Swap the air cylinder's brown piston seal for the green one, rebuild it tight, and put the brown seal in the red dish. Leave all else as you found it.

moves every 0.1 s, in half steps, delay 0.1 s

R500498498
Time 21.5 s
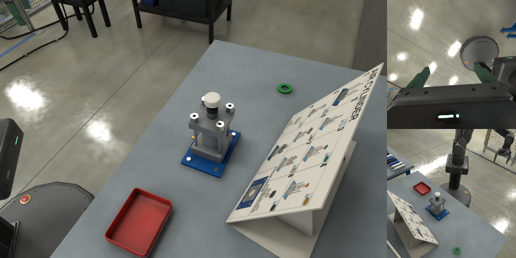C549 R352610473500600500524500403110e332507395

B505500500
B518501500
B534502500
B546503500
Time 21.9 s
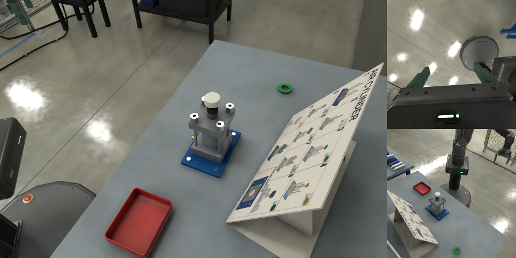C549 R356610474501600500524500403110e335507395

B550504500
R502500498 B547503500
B537502500
B521501500
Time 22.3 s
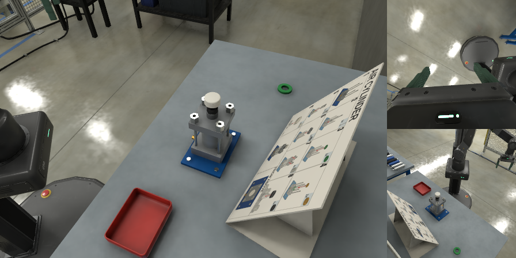C549 R378610481500600500524500403110e354507402

hold
hold
hold
hold
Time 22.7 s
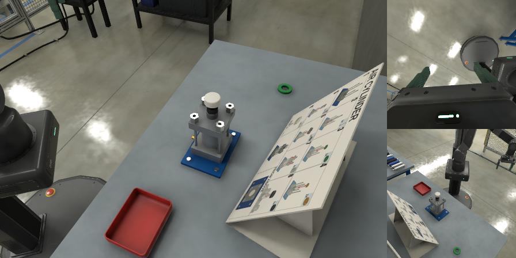C549 R380610482500600500524500403110e359507403

hold
hold
hold
R517498483500502500460
R538498465500502500460
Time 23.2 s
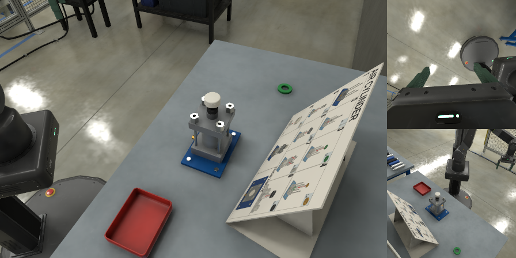C549 R380610482500600500524500403110e359507403

R558498446500502500460
R572498435500504500500
R579498428500506500460
R581498426500504500468
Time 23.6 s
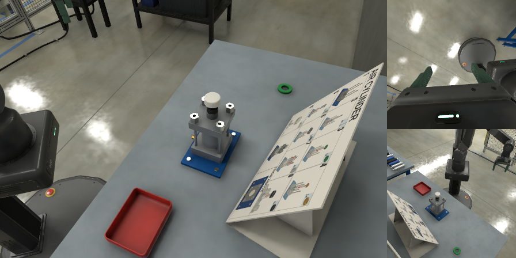C549 R392610471500600500522500402087e362505397

R583498426500504498500
R583498426500506498500
R581498426
R581498428498504498500
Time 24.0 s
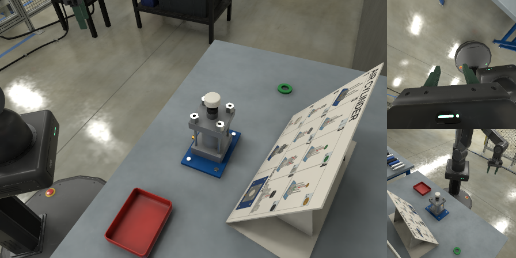C549 R410610455499600501518501402055e365504389

R583498428498506498500
R583498426
R583498426500504500500
R581498426500506498500
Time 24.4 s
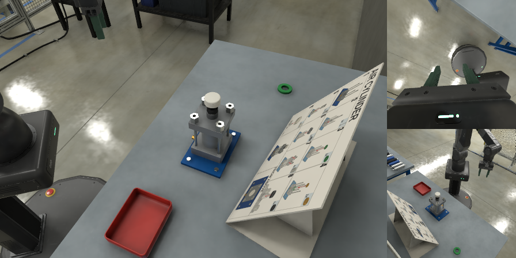C549 R428609439500600500515500401055e368503386

R583498426498506498500
R583498426498504498500
R583500428498504498500
R581498428498504498500
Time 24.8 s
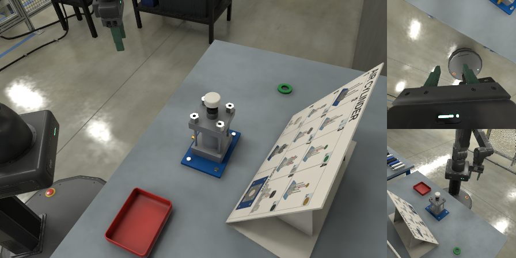C549 R446609423499600501511501401055e375504386

R581498428500504500500
R583498426500506500500
R583498426498506498500
R581498428498504498500
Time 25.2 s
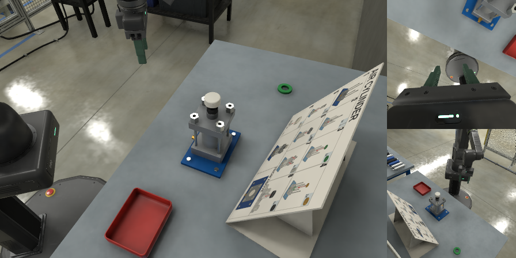C549 R464609407499600501507501400055e385506386

R581498428500504498500
R581498426500504498500
R579498426498504500500
R579498428498506500500
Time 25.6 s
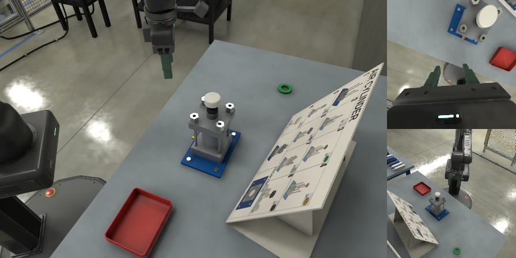C549 R482609391500600501504501400055e398511384

R577498431500506498500
R574498435500504498500
R557498448
R540500463498502500500
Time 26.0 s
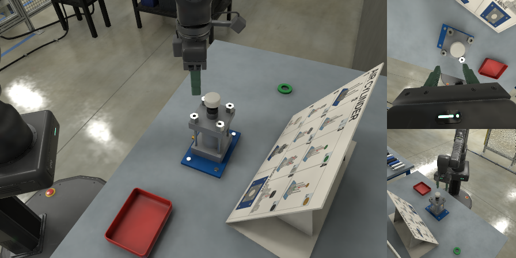C549 R499608376500600501501501400055e413517380

R519498481
R504498496500502498500
hold
hold
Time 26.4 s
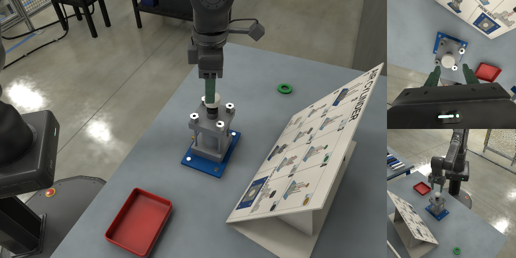C549 R505609371500600500499500400055e417520378

hold
hold
R496498500
hold
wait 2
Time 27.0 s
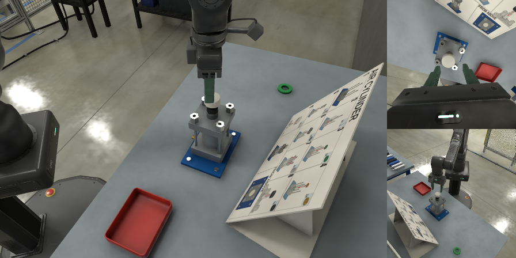C549 R505608371500600500499500400055e417520378

R500516506
R505536510
R509544509
R507538508
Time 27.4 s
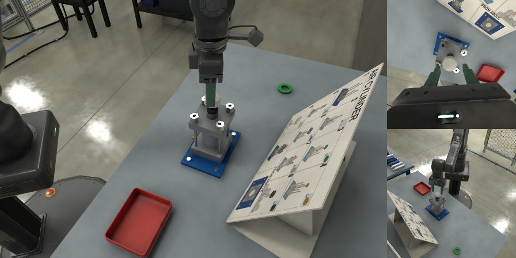C549 R506614372500600500499500400055e419521379

R502520506
R498504502
hold
R498498500500500500473
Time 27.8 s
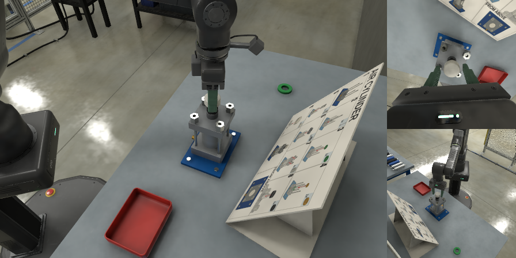C549 R506618373500600500499500400055e421523379

hold
hold
hold
hold
hold
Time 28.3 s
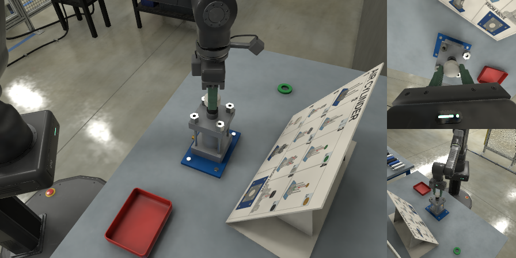C549 R506618373500600500499500400039e421523379

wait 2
R498478500
R498458500
R498446500
R498444500
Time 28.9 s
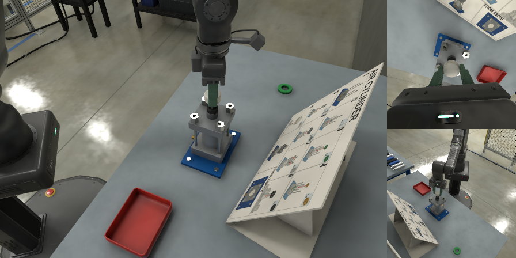C549 R507614373500600500499500400039e420522379

R498440500
R498440498
R495458492500504500500
R495484484500510500500
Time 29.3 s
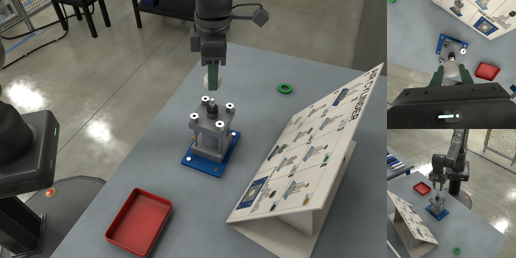C549 R506601372500600500499500400039e417520379

R494514470500520500500
R491542457500530500500
R488562443500538500500
R485572433500542500500
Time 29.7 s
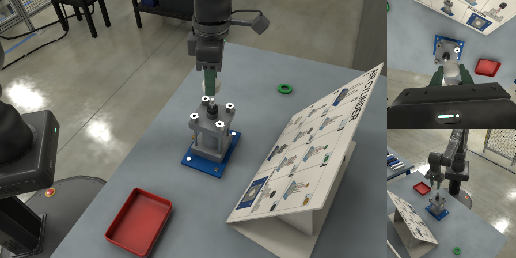C549 R505604366500600500484500401039e417520376

R485576431500544500500
R485578431500546500500
R485576431498546500500
R485576431498546498500
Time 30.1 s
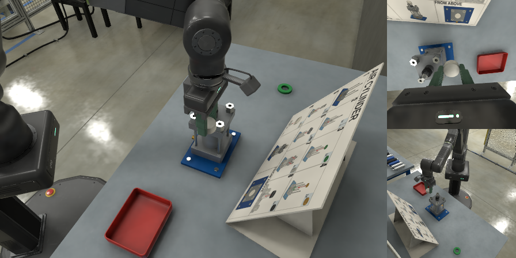C549 R503621351500600501452500412039e421523370

R487576431500544498500
R485576431500544500500
R485576431498546500500
R485576433498546500500
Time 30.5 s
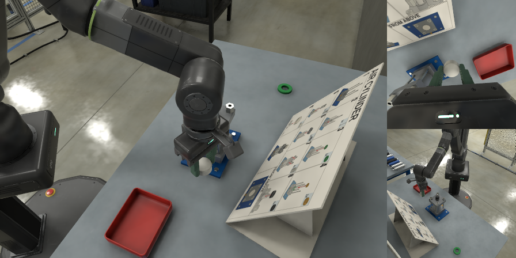C549 R500638336500600501425500434039e428528362

R488570437500542498500
R488564445500536498500
R491554462498524500500
R495544480498514500500
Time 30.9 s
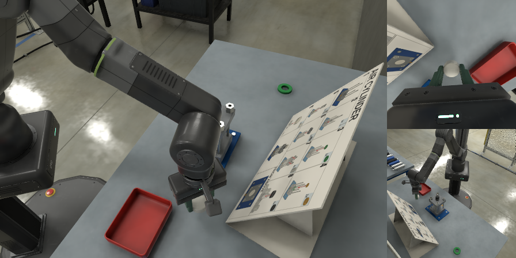C549 R497655321500600501408500461039e434536353

R498538494
R496534498500502500522
R498518500
R498504502
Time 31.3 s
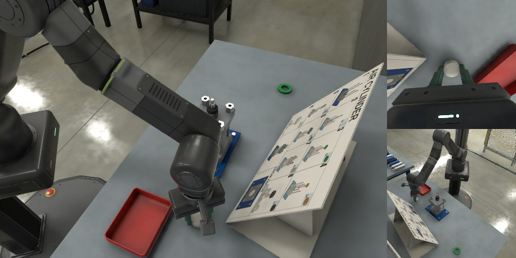C549 R497664319500600500405500467039e438541351

R498500502
hold
hold
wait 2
R498476502
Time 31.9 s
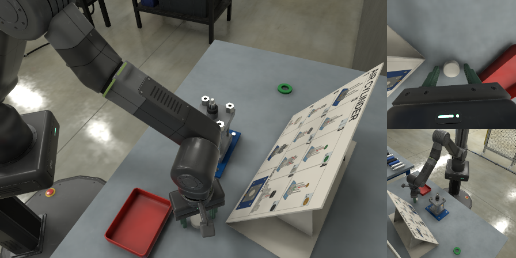C549 R497665319500600500405500467061e439542351

R498454504500502500500
R503440516500512500500
R508434532500528500470
R513432551500546500500
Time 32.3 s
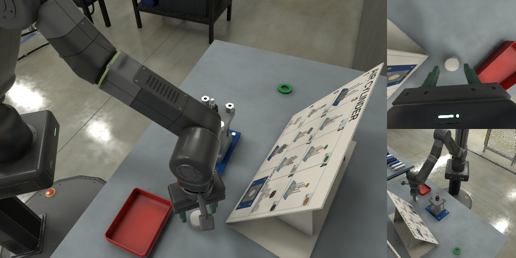C549 R497657320500600500404500471061e435537352

R519430567500558500500
R521430573500564500500
R521432573500564500500
R521432573500566500500
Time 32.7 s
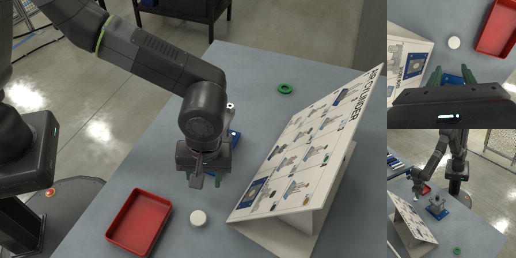C549 R502642333500600500401500512038e430531361

R521432575500566500500
R521436577500564498500
R521446575500560498500
R516460563502550500500
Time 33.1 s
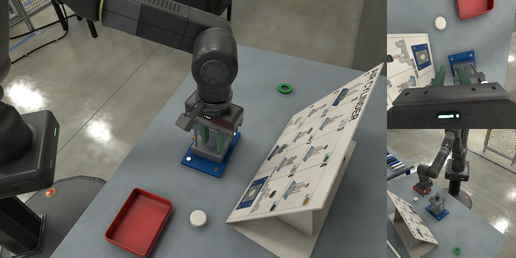C549 R507627349500600499419500558031e426527369

R513478549502540500500
R508502532500526500500
R503524518500512500500
R500534506
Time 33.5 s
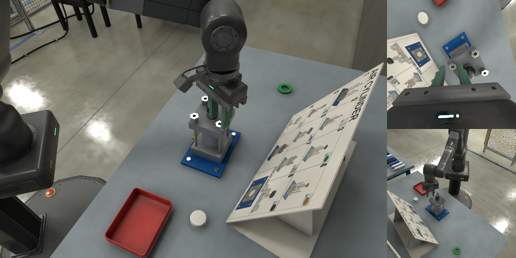C549 R510622361500600500440500580031e426527374

R498532502500502500469
R498520500
hold
hold
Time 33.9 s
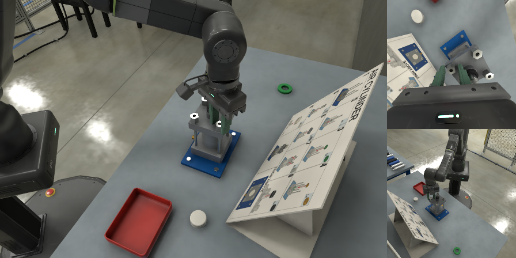C549 R511629361500600500442500582031e429529375

hold
hold
hold
hold
R496498500500450500500
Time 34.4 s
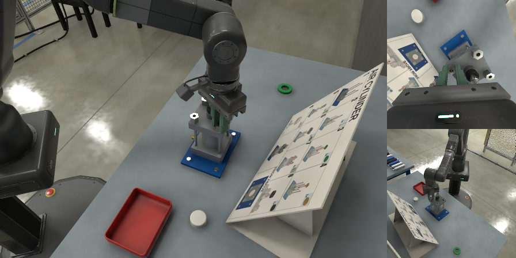C549 R511629361500600500442500582018e429529375

R496498500500400500500
R496498500500384500500
R496498500500384500500
R496498500500382500500
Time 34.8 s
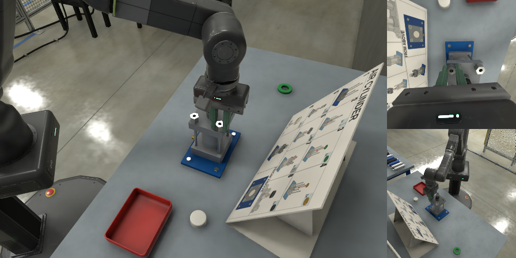C549 R511629361500600500403500525018e429529375

R498498500500382500500
R498498500500384500500
R498498500500384500500
R498498500500382500500
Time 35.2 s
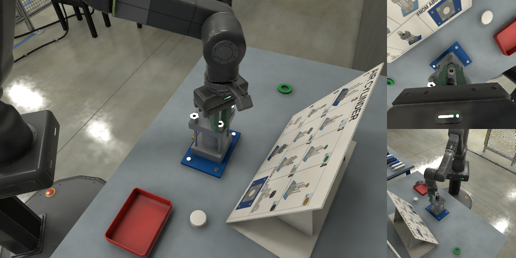C549 R511629361500600500420500440018e429529375

R498498500500382500500
R498498500500384500500
R498498502500384500500
R498498502500384500500
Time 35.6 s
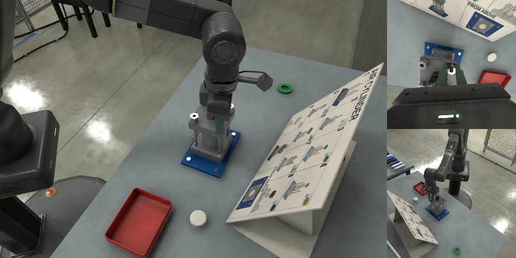C549 R511629361500600500497500400018e429529374

R498498502500384500500
R498498500500382500500
R498498500500382500500
R498498500500384500500
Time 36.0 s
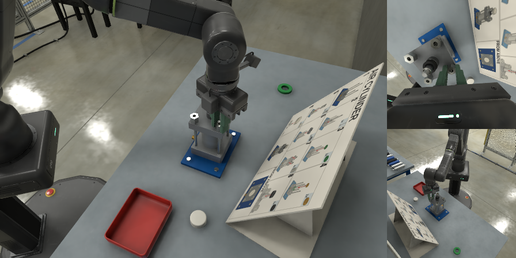C549 R511629361500600500576500435018e429529374

R498498502500384500500
R496498502500384500500
R496498502500384500500
R496498502500382500500
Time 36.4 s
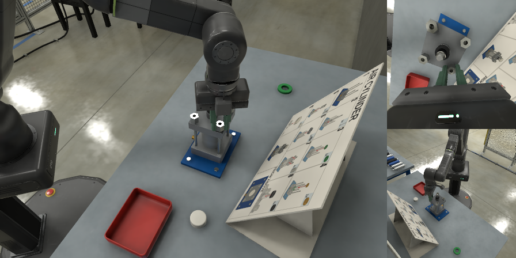C549 R511629361500600500598500518018e429529374

R496498502500382500500
R496498502500384500500
R496498502500392500515
R496498500500432500508
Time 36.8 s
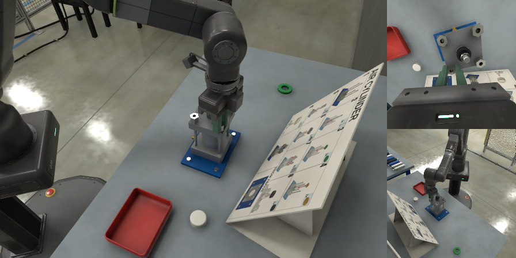C549 R511629361500600500548500588018e429529375

hold
hold
hold
R498498502
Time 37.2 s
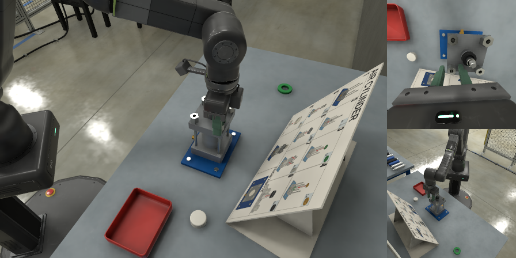C549 R511629361500600500530500595030e429529375

R500498502500508500500
R498498500500548500500
R498498500500592498500
R498498500500610498500
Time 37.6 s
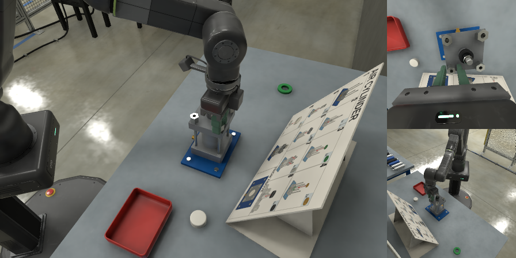C549 R511629361500600500553500585026e429529375

R498498500500614500500
R498498500500614500500
R498500500500614500500
R498498500500614500500
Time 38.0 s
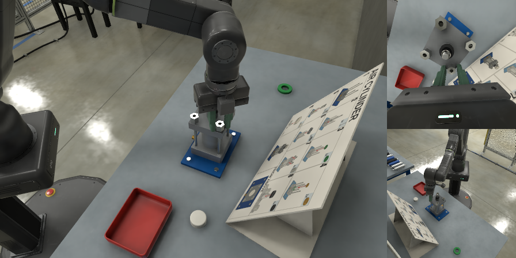C549 R511629361500600500599500514026e429529375

R498498500500614500500
R498498500500614500500
R496498502500614500500
R498498502500614500500
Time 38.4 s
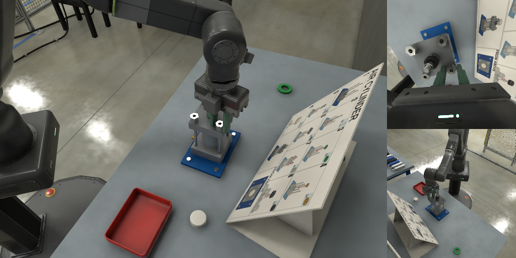C549 R511629361500600500574500433026e429529375

R498498500500614500500
R498500500500614500500
R498500500500614500500
R498498500500614500500
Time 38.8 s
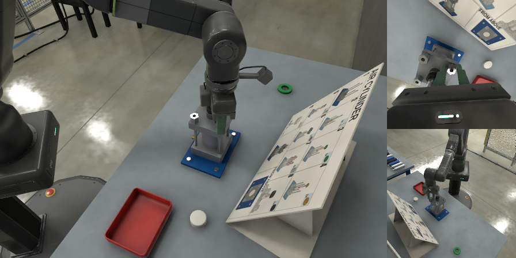C549 R511629361500600500496500400026e429529375

R498498500500614500500
R498498500500614498500
R498498500500614498500
R496498500500612500500
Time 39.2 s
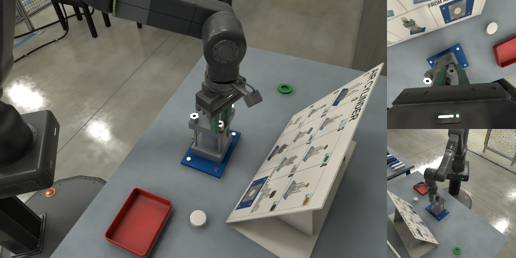C549 R511629361500600500421500439026e429529375

R498498500500612500500
R498498502500614500500
R498498502500614500500
R498498500500614498500
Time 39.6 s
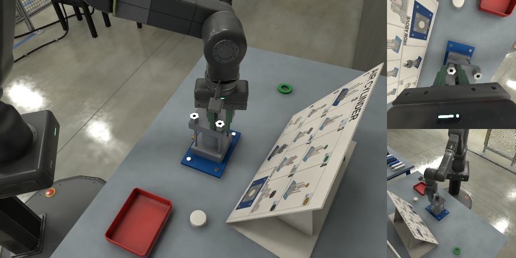C549 R511629361500600500402500521026e429529375

R498498500500606498474
R498498500500566500500
R498500500500522500500
hold
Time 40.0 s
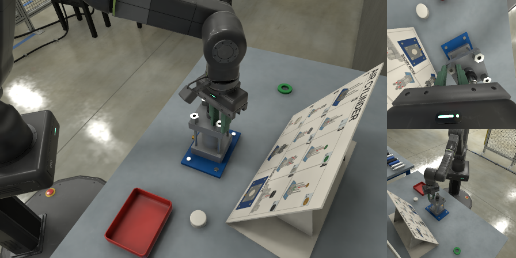C549 R511629361500600500432500574018e429529375

R496500500500500500500
hold
R496500500500492500500
R496500500500452500500
R496500500500408500500
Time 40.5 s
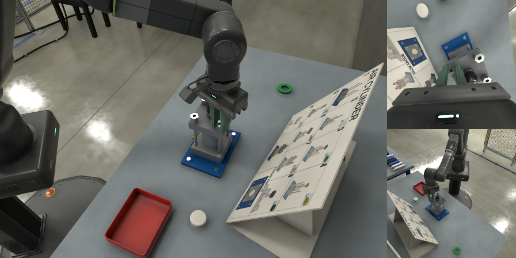C549 R511629361500600500427500569018e429529375

R496500500500388500500
R496500500500384500500
R498500500500384500500
R498500500500384500500
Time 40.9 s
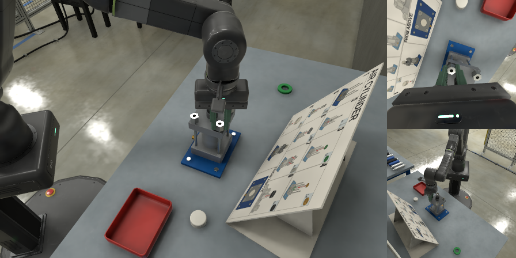C549 R511629361500600500400500493018e429529375

R498500500500384500500
R498500500500386500500
R498500500500386500500
R498500500500386500500
